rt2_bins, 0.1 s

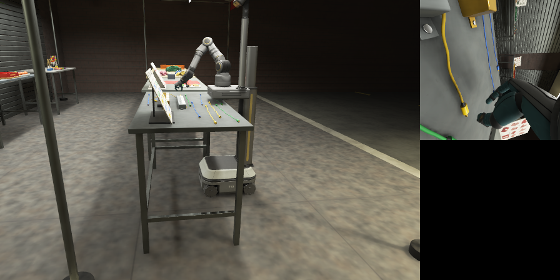R 415 -198 880, -13 -63 -76, 98 -21 0, 14, tips 13 21 105, 13 57 106, 6 37 63. Base. Camera 528 2264 1203, -15 -94 -31, -99 16 2

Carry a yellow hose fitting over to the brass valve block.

0 128 128 127 128 128 128 212 128 128 128 128 128 128 128 128 128 128 128 128
